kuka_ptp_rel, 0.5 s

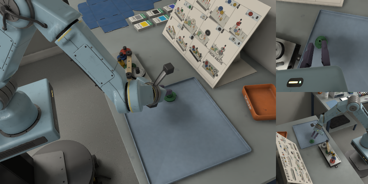R joints 26 39 -15 106 74 62 30, 603 -235 62, 73 34 -59, 42 -91 0, 22. Torso joints 405. Base. Camera 396 -674 589, 16 67 -73, 92 -36 -12

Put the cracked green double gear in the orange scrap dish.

PTP_REL {A1 0.12, A2 0.72, A3 0.22, A4 -0.28, A5 0.60, A6 0.20, A7 -1.00}
